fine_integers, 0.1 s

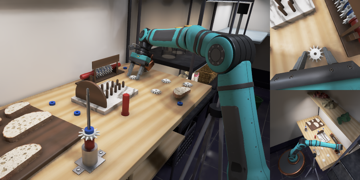R 701 -442 17, 15 45 -88, 95 -31 0, 55. Base. Camera 287 556 430, 34 -84 -42, -92 -40 6
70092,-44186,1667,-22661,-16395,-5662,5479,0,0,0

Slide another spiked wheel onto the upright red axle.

70103,-43945,2986,-22658,-16393,-5657,4483,-18,16,0
